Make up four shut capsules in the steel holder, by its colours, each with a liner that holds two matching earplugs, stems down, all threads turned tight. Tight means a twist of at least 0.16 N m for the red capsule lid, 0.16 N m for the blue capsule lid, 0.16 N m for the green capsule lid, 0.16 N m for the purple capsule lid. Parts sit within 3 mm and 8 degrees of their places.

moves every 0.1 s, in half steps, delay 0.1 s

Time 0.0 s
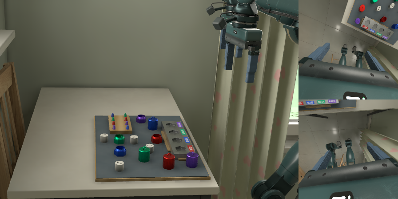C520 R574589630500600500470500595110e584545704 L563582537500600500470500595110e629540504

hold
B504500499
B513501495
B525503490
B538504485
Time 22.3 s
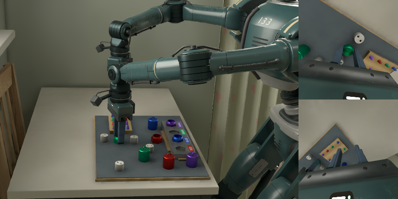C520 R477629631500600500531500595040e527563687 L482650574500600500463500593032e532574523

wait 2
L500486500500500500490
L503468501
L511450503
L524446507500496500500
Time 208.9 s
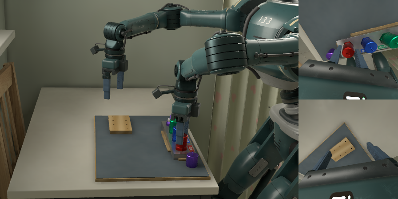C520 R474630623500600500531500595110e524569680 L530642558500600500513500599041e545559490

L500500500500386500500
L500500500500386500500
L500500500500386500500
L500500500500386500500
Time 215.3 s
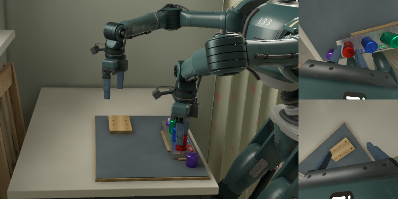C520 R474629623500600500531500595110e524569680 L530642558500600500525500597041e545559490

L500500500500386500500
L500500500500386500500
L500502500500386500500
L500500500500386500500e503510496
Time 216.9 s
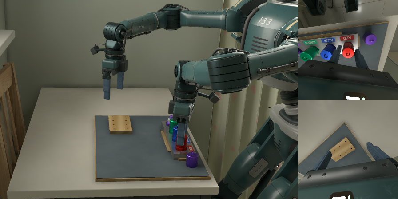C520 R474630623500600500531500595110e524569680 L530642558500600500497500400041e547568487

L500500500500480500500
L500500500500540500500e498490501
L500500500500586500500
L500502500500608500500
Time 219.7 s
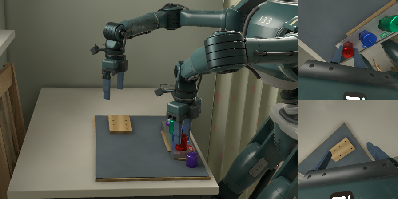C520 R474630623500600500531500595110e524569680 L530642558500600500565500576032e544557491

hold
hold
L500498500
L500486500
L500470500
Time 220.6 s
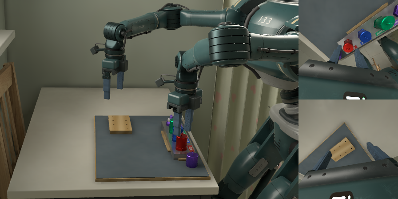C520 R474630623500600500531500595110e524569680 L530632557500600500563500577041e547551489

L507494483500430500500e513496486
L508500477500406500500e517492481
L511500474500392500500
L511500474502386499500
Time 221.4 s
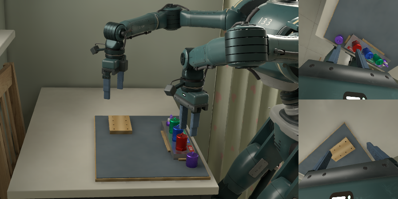C520 R474629623500600500531500595110e524569680 L534631549500600500445500583045e553551481

L512510473500384500500e523506476
L511518474500388500500e518512483
L509532479499406498500
L507542485500426500500
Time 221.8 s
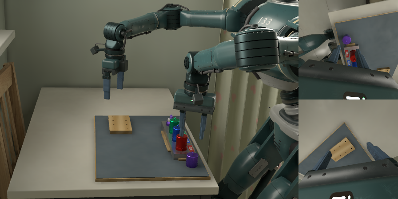C520 R474629623500600500531500595110e524569680 L536633543500600500400500508045e558553476

L504538491500454500500
L502526495500478500500
L501512497
L500504500
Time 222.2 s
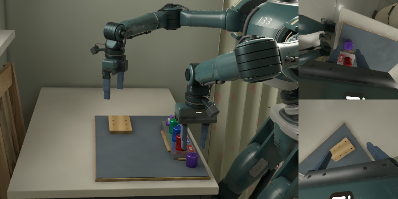C520 R474630623500600500531500595110e524569680 L537640541500600500402500479045e558557475

hold
hold
L500500500
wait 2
L500504500
L500510500
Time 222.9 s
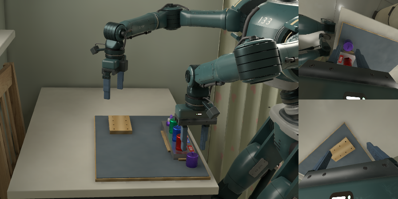C520 R474630623500600500531500595110e524569680 L537640541500600500402500479045e558557475

L500520500
L500526500
L500530500
L500530500
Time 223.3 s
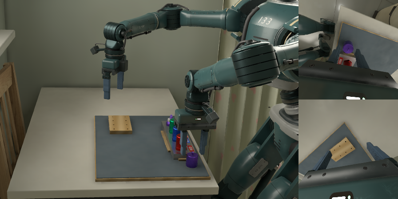C520 R474630623500600500531500595110e524569680 L537645541500600500402500479045e557560476

L502524499
L502516499
hold
hold
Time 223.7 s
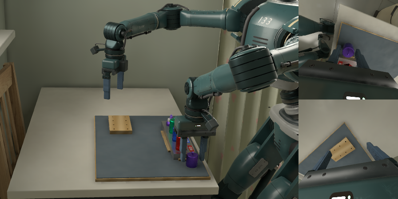C520 R474630623500600500531500595110e524569680 L537649541500600500402500479045e557562476

hold
L500500500500500500470
hold
hold
hold
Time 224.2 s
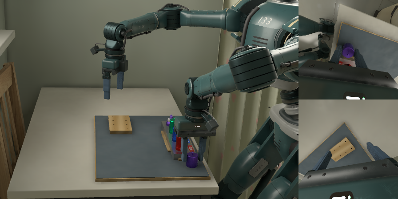C520 R474630623500600500531500595110e524569680 L537649541500600500402500479034e557562476

hold
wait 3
L500486500
L500468500e506476494
L498442501e509460495
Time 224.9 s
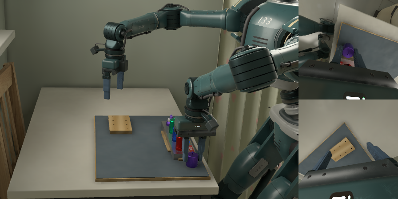C520 R474630623500600500531500595110e524569680 L537647541500600500402500479033e557560476

L497422504500498500500
L494414519500494500500
L492420539500490500500
L488442566499486498500
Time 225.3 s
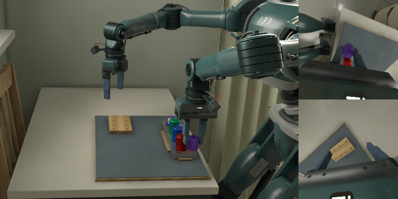C520 R474629623500600500531500595110e524569680 L537634542499600500403499477033e559553475

L482466588499480498500
L480488600500476500500e428488590
L480496605501476502500e435494593
L479500607503474501500e442498598
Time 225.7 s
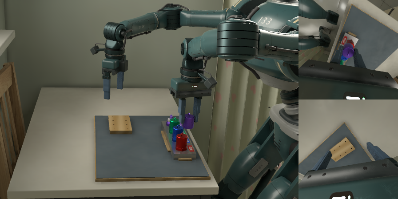C520 R474630623500600500531500595110e524569680 L534625559500600499406500465033e547549489

L478500606502474499500e451502598
L480500605500476500500e459504600
L480502605500476500500e466506601
L479506603501476502500
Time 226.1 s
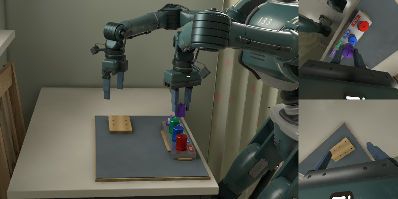C520 R474630623500600500531500595110e524569680 L529625584500600499416500447033e535549515

L479512596501478502500
L484528575501482502500
L489538551503486501500
L494536526
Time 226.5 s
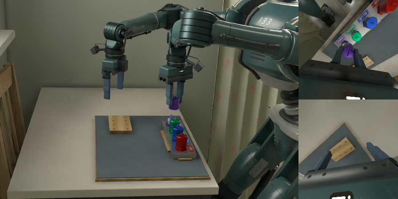C520 R474630624500600500531500595110e524569680 L525629602500600500424500435033e532553531

L497526511
L498514501
hold
hold
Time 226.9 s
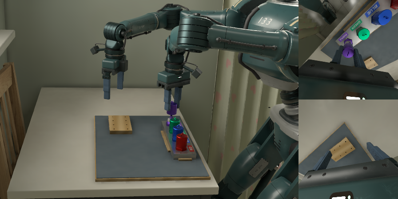C520 R474630623500600500531500595110e524569680 L524634604500600501426500433033e531556533

hold
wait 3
L500502500
L501506502
L501510502
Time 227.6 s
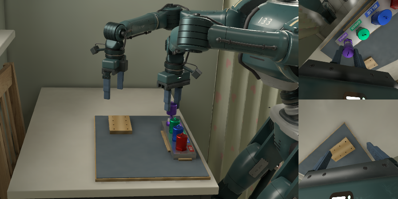C520 R474630623500600500531500595110e524569680 L524634604500600501426500433033e531556533

L500512500
L500512500
L500512500
L500512500
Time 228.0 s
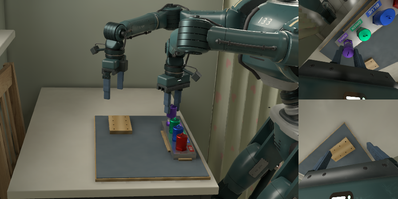C520 R474630623500600500531500595110e524569680 L524636604500600501426500433033e531557533

L500512500
L500512500
L500510500
L500510500
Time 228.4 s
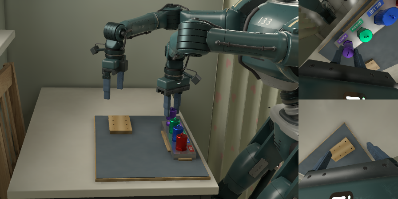C520 R474630623500600500531500595110e524569680 L524639604500600501426500433033e531559533

L500508500
L502508499
L502506499
L500504500
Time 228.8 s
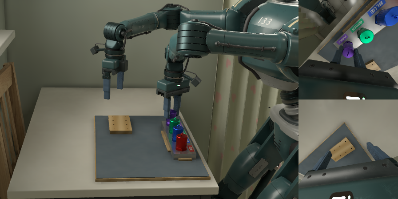C520 R474630623500600500531500595110e524569680 L525641604500600501426500433033e531560534

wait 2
L500502500
hold
L500502500500520500500
L500502500500558500500
L500502500500586500500
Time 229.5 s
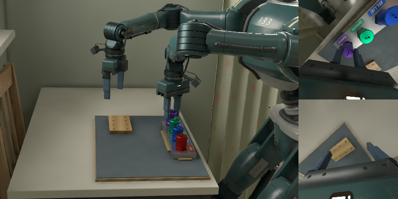C520 R474630623500600500531500595110e524569680 L525641604500600500423500437033e531560534

L500502500500596500500
L500502500500596500500
L500502500500596500500
L500502500500598500500
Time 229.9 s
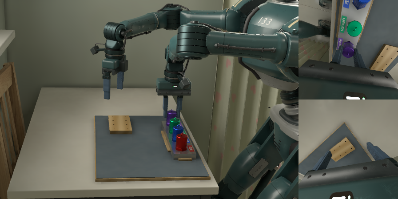C520 R474630623500600500531500595110e524569680 L525641604500600500400500504033e531561534

L500502500500598500500
L500502500500596500500
L500502500500596500500
L500502500500598500500
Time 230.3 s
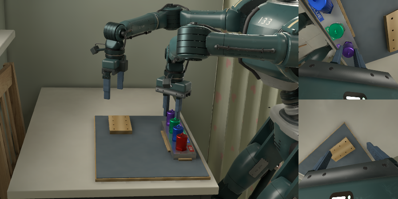C520 R474630623500600500531500595110e524569680 L525641604500600500426500567033e531562533

L500502500500598500500
L500502500500596500500
L500502500500596500500
L500502500500596500500
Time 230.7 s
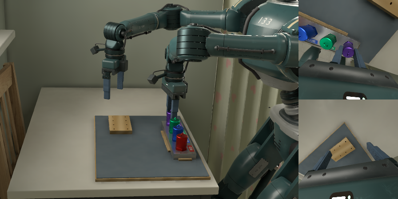C520 R474630623500600500531500595110e524569680 L525641604500600500478500598033e531562533

L500502500500598500500
L500502500500598500500
L500502500500596500500
L500502500500596500500
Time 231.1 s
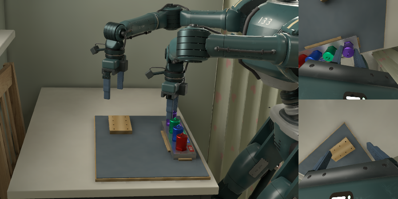C520 R474630623500600500531500595110e524569680 L525641604500600500545500589033e531563533

L500502500500596500500
L500502500500594500500
L500502500500566500500
L500502500500528500500
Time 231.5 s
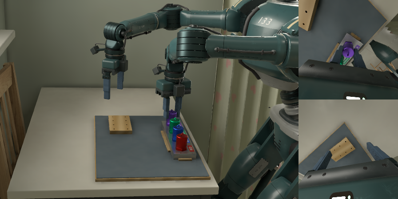C520 R474630623500600500531500595110e524569680 L525641604500600500592500540033e531563533

hold
hold
L500502500502498499510
L500502500502488499508
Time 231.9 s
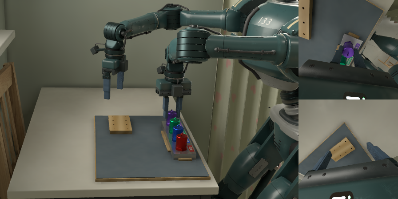C520 R474630623500600500531500595110e524569680 L525641604500600500596500528033e531563533

L500500500500450500500
L500498500500412500500
L500500500500390500500
L500500500500386500500
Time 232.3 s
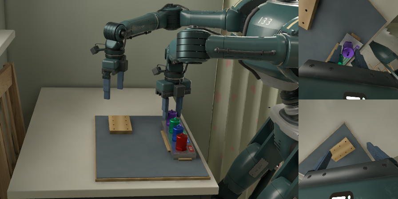C520 R474630623500600500531500595110e524569680 L525641604500600500582500558041e531564533

L500500500500386500500
L500500500500386500500e498496501
L500500500499386498500
L500500500500386500500
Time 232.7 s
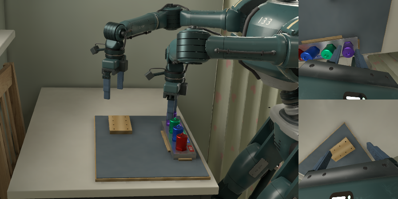C520 R474630623500600500531500595110e524569680 L525641604500600500514500599041e531564533

L500500500500386500500
L500500500500386500500
L500500500502386499500e499496498
L500500500500386500500
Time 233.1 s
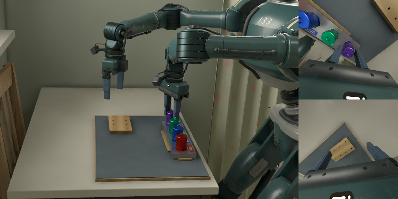C520 R474630623500600500531500595110e524569680 L525641604500600500430500571041e531563533

L499500498500384500500
L500500500500386500500
L500500500500386500500
Re501500502 L500500500500386500500e499494503
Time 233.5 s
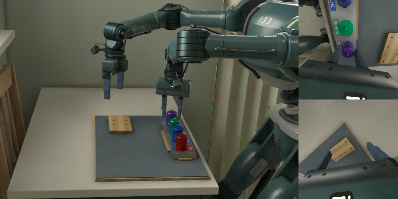C520 R474630623500600500531500595110e524569680 L524641604500600500400500507041e531563533

L500500500500386500500
L500500500500384500500
L501500502500386500500
L500500500500386500500
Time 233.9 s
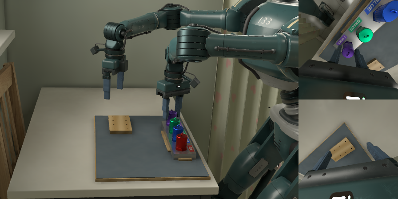C520 R474630623500600500531500595110e524569680 L525641604500600500426500432041e531562533

L500500500500386500500
L500500500500384500500
L500500500500384500500e500494504
L500500500500386500500
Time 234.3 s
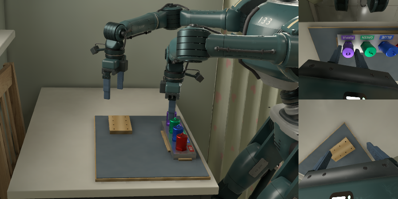C520 R474630623500600500531500595110e524569680 L525641604500600500510500400041e531562533

L500500500500386500500
L500500500502386499500
L500500500500386500500
L500500500500394500475
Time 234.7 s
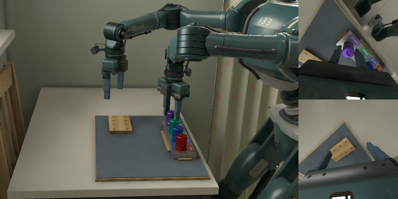C520 R474630623500600500531500595110e524569680 L524641604500600500580500439041e531562533

L500500500500434500500
L500500500500482500500
L500500500500542500500
L500500500500588500500
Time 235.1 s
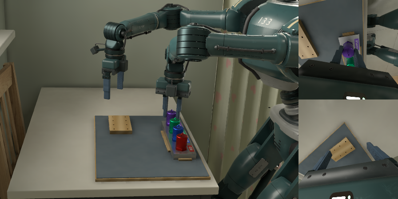C520 R474630623500600500531500595110e524569680 L525641604499600500596500471033e531562533

L500500500500612500500
L500500500500614500500
L500500500500614500500
L500500500500614500500e500494504
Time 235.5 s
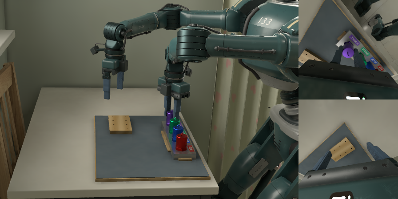C520 R474630623500600500531500595110e524569680 L525641604500600500548500412032e531563533

L500502500500616500500
L500502500500616500500
L500500500501614502500
L500500500501614502500
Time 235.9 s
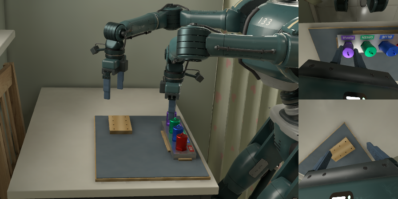C520 R474630623500600500531500595110e524569680 L525641604500600500468500405032e531562533

L500500500500616500500
L500502500500616500500
L500502500500616500500
L500500500501616502500
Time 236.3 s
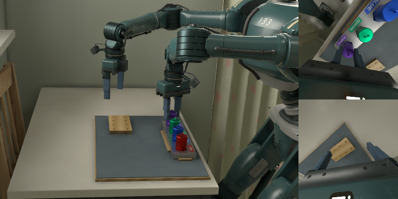C520 R474630623500600500531500595110e524569680 L525641604500600500413500450032e531563533

L500500500500614500500
L498502501500614500500
L498502501500614500500
L500500500501616502500
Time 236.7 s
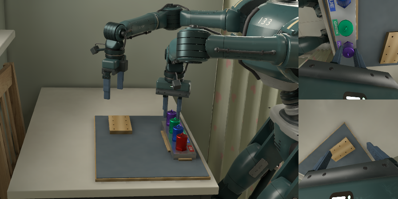C520 R474630623500600500531500595110e524569680 L525641604500600500408500539032e531564533

L500500500500614500500
L500500500500616500500
L500502500500616500500
L500502500502614499500
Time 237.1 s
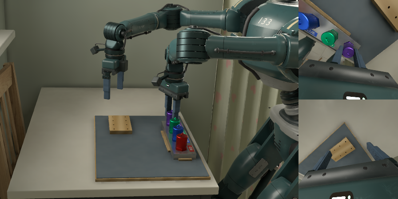C520 R474630623500600500531500595110e524569680 L525641604500600500457500590032e531564533

L500502500500616500500e500498500
L500502500500614500500
L500502500500614500500
L500500500500614500500
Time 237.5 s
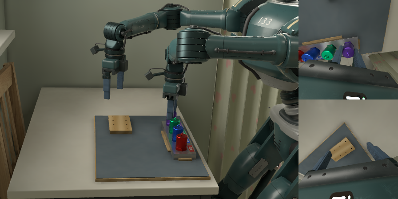C520 R474630623500600500531500595110e524569680 L525642604500600500546500589032e531564533

L500500500500614500500
L500502500500608500500
L500500500500570500500
L500500500500528500500
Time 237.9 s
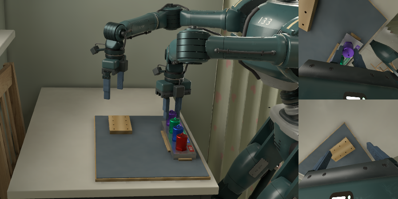C520 R474630623500600500531500595110e524569680 L525642604500600500595500532032e531564533

hold
hold
L500500500500498500510
L500500500500490500509
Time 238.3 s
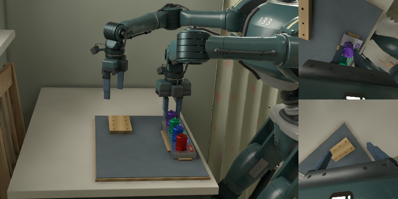C520 R474630623500600500531500595110e524569680 L525642604500600500596500527032e531564533

L500500500500452500500
L500500500500412500500
L500500500500390500500e499494503
L500500500500386500500
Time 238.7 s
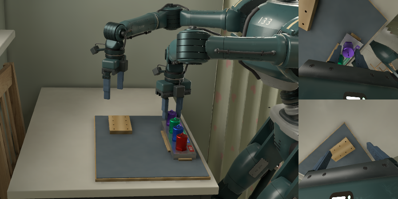C520 R474630623500600500531500595110e524569680 L525642604500600500583500556041e531564533

L500500500500384500500
L500502500502384499500
L500500500502384499500
L500500500500386500500
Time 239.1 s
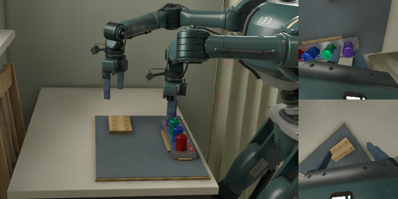C520 R474630623500600500531500595110e524569680 L524642604500600500505500600041e531564533

L500500500499386498500e499496503
L500500500500386500500
L500500500500386500500
L501500502500386500500
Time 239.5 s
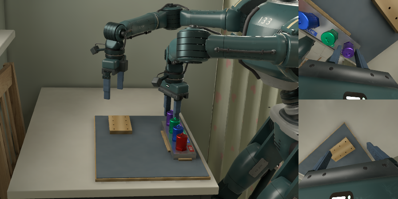C520 R474630623500600500531500595110e524569680 L524642604500600500438500578041e531563533

L500500500500386500500
L500500500500384500500
L500500500500386500500e499496498
L500500500500384500500
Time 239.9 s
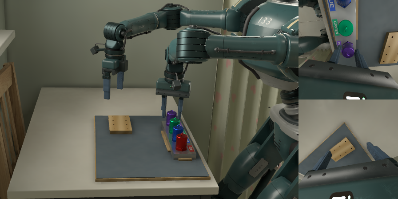C520 R474630623500600500531500595110e524569680 L525642604500600500400500508041e531564533

L500500500500386500500
L500500500500386500500
L500500500500386500500e498496501
L500500500500384500500
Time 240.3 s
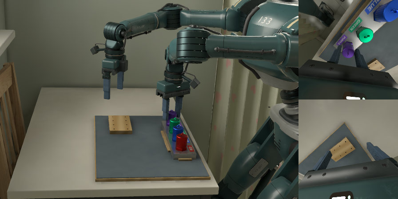C520 R474630623500600500531500595110e524569680 L525642604500600500426500433041e531563533

L500500500500386500500
L500500500500384500500
Re501500502 L500500500500384500500e500494500
L500500500500386500500
